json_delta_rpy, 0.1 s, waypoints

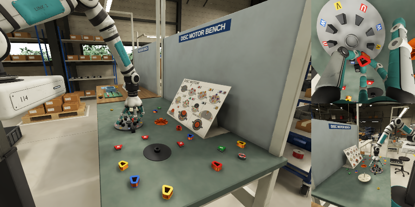R 460 350 52, 0 0 -100, 66 -75 0, 31, tips 0 -23 146, 100 -32 140, 14 19 146, -13 19 146, -100 -32 140. Base. Camera 441 -465 389, 18 94 -28, 98 -19 -1

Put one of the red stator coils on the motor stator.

{"arm": {"position": {"x": 0.2, "y": -0.1, "z": 0.2}, "rotation": {"roll": 0.0, "pitch": 0.2, "yaw": 0.4}, "grip": 0.10, "thumb": {"thumb_x": 0.0, "thumb_y": 11.3, "thumb_z": -5.8}, "index": {"index_x": -0.1, "index_y": 0.1, "index_z": 0.4}, "middle": {"middle_x": -5.3, "middle_y": -9.8, "middle_z": -5.0}, "ring": {"ring_x": 5.6, "ring_y": -8.8, "ring_z": -4.8}, "little": {"little_x": 0.2, "little_y": 0.1, "little_z": 0.4}}}
